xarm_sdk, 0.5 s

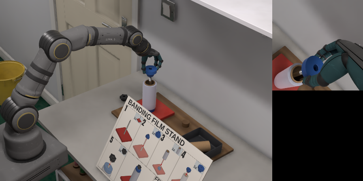R 624 -95 1083, 1 0 -100, 99 -17 1, 45, tips 13 8 105, 18 64 105, 3 65 105. Camera -574 -1113 2050, 61 56 -57, 68 -73 2
arm.set_servo_cartesian([624.0, -94.7, 1082.6, 179.7, -0.1, 80.5])
arm.set_gripper_position(470)
arm.move_thumb(13.3, 7.7, 104.6)
arm.move_index(17.7, 64.5, 105.3)
arm.move_middle(2.9, 65.3, 104.9)

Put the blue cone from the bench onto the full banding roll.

arm.set_servo_cartesian([624.0, -94.1, 1052.2, 179.7, -0.1, 80.5])
arm.set_gripper_position(317)
arm.move_thumb(13.2, 29.7, 100.6)
arm.move_index(17.7, 50.3, 102.6)
arm.move_middle(3.3, 57.4, 103.2)
